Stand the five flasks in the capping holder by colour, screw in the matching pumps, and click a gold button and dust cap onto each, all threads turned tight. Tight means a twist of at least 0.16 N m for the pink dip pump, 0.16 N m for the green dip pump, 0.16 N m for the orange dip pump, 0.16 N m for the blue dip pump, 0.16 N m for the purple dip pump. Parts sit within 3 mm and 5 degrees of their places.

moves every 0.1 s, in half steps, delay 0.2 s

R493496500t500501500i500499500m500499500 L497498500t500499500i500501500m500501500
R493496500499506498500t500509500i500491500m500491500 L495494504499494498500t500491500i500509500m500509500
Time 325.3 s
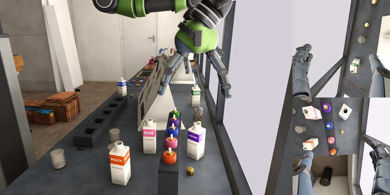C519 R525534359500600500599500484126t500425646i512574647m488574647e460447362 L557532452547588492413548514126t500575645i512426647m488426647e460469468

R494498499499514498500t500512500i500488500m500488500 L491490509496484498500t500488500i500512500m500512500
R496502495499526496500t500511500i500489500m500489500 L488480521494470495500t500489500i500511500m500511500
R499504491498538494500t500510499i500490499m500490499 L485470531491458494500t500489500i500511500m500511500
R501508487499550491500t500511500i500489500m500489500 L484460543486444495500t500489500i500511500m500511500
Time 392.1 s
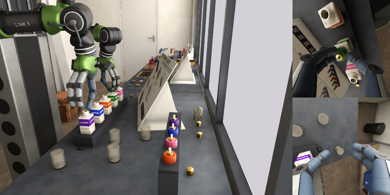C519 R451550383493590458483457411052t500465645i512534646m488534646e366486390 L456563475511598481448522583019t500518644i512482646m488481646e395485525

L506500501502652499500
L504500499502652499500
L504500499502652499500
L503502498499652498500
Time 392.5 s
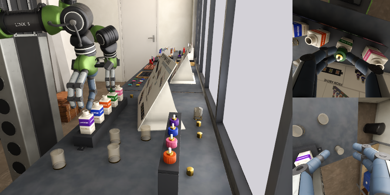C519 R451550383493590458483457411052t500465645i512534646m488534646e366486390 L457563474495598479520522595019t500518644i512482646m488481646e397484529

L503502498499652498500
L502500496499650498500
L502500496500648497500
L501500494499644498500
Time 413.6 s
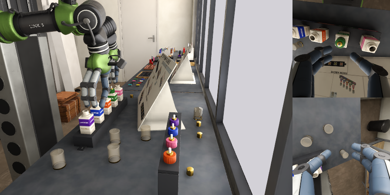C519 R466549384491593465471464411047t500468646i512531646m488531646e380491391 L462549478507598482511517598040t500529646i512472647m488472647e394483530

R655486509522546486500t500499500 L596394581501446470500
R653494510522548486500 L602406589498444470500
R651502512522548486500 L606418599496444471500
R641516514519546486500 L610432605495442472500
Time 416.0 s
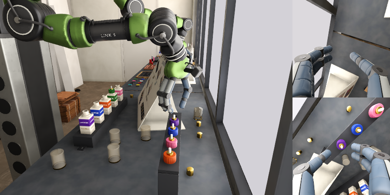C519 R519555390495600496422493437046t500468646i512531646m488531647e422493389 L559550559533594493406534501040t500529646i512472647m488472647e481472525

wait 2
L499498498
R499510498
R498532497
R498552497t500508500i500493500m500493500
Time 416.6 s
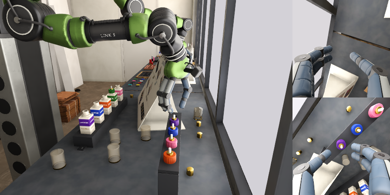C519 R519555390495600496422493437046t500468646i512531646m488531647e422493389 L559550559534594493406534501040t500529646i512472647m488472647e481472526

R496562498t500512500i500488500m500488500
R497554500t500512500i500488500m500488500
R497534500t500502500i500499500m500499500
Rt500506498i500496499m500495499
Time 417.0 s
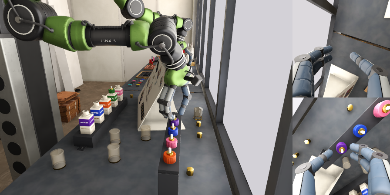C519 R519565389495600496422493437026t500478646i512521647m488521647e423492389 L559550559534594493406534501040t500529646i512472647m488472647e481472525

R496504498t500511496i500492498m500491498
Rt500515495i500488497m500488497
Rt500512496m500490497
R496496498t500512496
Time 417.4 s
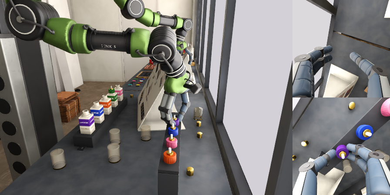C519 R519566389495600496422493437019t500482644i512519646m488518646e423492389 L559550559534594493406534501040t500529646i512472647m488472647e481472525

R499476498i500490497
R499450498
R499418498
R497398500
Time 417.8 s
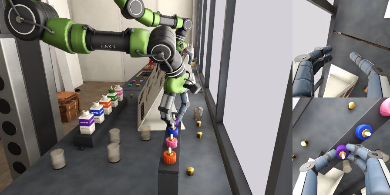C519 R519565389495600496422493437019t500483644i512519646m488518646e423492389 L559550559534594493406534501040t500529646i512472647m488472647e481472525

R497394500500498500500
R493404500500496500500
R471426508502490499500
R441446518502484496500
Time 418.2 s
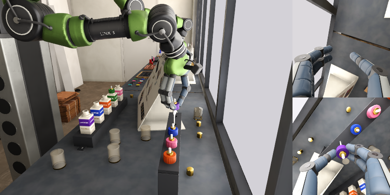C519 R519549390495600496423494437019t500483644i512519646m488518646e421493389 L559550559534594493406534501040t500529646i512472647m488472647e481472525

R402460529504474495500
R372464538503466493500
R350466539504458495500
R342466538502452496500
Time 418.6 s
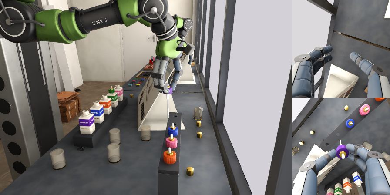C519 R506539394499600497432497427019t500483644i512519646m488518646e408494390 L559550559534594493406534501040t500529646i512472647m488472647e481472525

R338466528503446500500
R338468521501440502500
R339480523500440503500
R340496531498442504500
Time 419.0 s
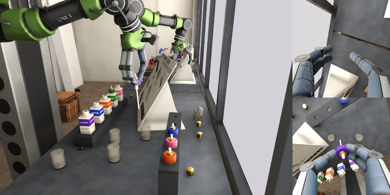C519 R483534399502600497452498412019t500483644i512519646m488518646e386492392 L559550559534594493406534501040t500529646i512472647m488472647e481472526

R347510541496448505500
R357516544494452505500
R385520536494462505500
R416520526495472504500
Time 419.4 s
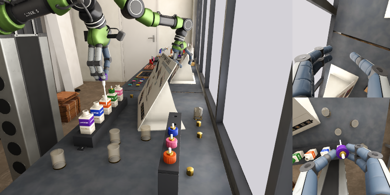C519 R457533405501600496483496402019t500483644i512519646m488518646e365485390 L559550559534594493406534501040t500529646i512472647m488472647e481472526

R452514515
hold
R491502501500498500500
hold
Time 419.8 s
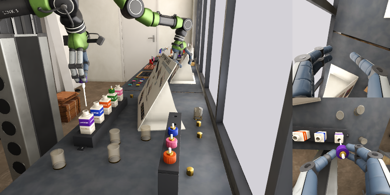C519 R444536409501600493498493400019t500483644i512519646m488518646e357481384 L559550559534594493406534501040t500529646i512472647m488472647e481472526

hold
hold
hold
hold
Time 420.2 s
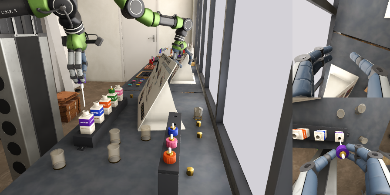C519 R443536410501600493499493400019t500483644i512519646m488518646e357480383 L559550559534594493406534501040t500529646i512472647m488472647e481472526

R496500498
hold
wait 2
R498518501
R500540503
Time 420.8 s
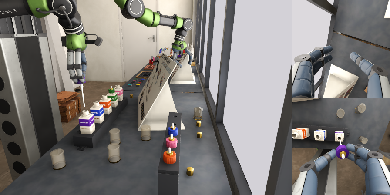C519 R443536410501600493499493400019t500483644i512519646m488518646e357480383 L559550559534594493406534501040t500529646i512472647m488472647e481472526

R501566502499500498500
R501584502
R500592500
R497592500500500500500
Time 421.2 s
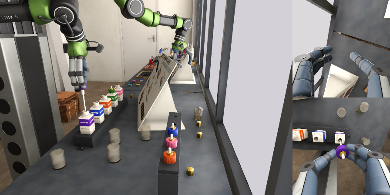C519 R443545410501600492499493400019t500483644i512519646m488518646e358481382 L559550559534594493406534501040t500529646i512472647m488472647e481472526

R496578498
R496560498
R499534498
hold
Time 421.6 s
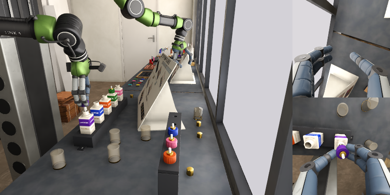C519 R443559410500600492499492400019t500483644i512519646m488518646e360482383 L559550559534594493406534501040t500529646i512472647m488472647e481472526

R497504500
hold
hold
hold
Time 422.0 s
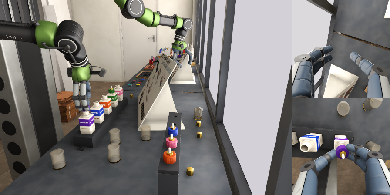C519 R443561410501600492499492400019t500483644i512519646m488518646e360482383 L559550559534594493406534501040t500529646i512472647m488472647e481472526

R499502498
R499506498
R499510498499500498500
R499510498499504498500
R499508498500526500500
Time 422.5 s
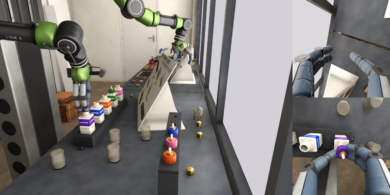C519 R443562410501600492499492400019t500483644i512519646m488518646e360482383 L559550559534594493406534501040t500529646i512472647m488472647e481472526

R499504498500554500500
R500502497500582500500
R500500497499602498500t500511496i500489496m500490496
R500500497499608498500
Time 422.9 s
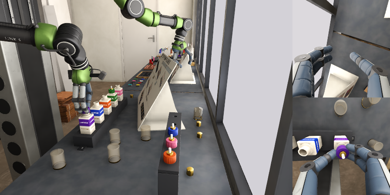C519 R443563410499600492481492402019t500483644i512519646m488518646e359481381 L559550559534594493406534501040t500529646i512472647m488472647e481472526

R500500497500600497500
R500500497503576498500
R499500498500544497500
hold
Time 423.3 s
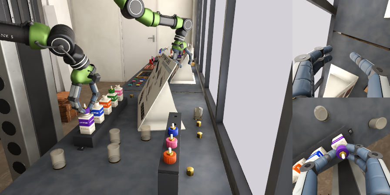C519 R444563410494600494426491433019t500483644i512518646m488518646e357479372 L559550559534594493406534501040t500529646i512472647m488472647e481472526

R497500500499506498500
hold
hold
R499500498500498500500t500508498i500492498m500492498
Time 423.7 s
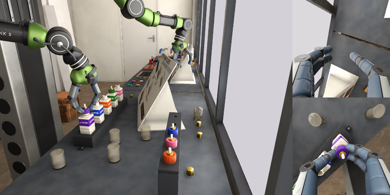C519 R444563410494600494421492440019t500483644i512518646m488518646e358478370 L559550559534594493406534501040t500529646i512472647m488472647e481472526

R499500498498492501500t500503499i500497499m500497499
R497498500498468504500t500499500i500501500m500501500
R497496500495442506500t500498500i500502500m500502500
R497494502491406509500t500497500i500503500m500503500
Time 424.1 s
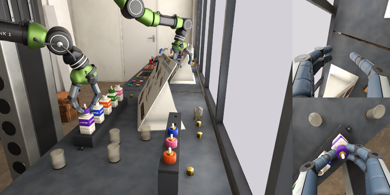C519 R444563410494600493424491436021t500481645i512519646m488519646e358479371 L559550559534594493406534501040t500529646i512472647m488472647e481472526

R495492504489376508500t500496500i500504500m500504500
R495492504487358507500t500495500i500504500m500505500
R495494504488350504500t500495500i500503500
R494496502491348501500i500502500m500502500
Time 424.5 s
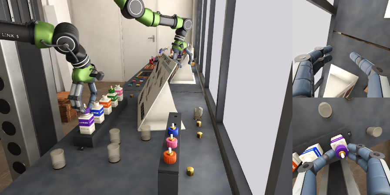C519 R443562410499598482487482403031t500476645i512524646m488524646e361482376 L559550559534594493406534501040t500529646i512472647m488472647e481472526

R492498499494348502500
R492500496498348501500
R494500495498350501500
R494500495500350503500
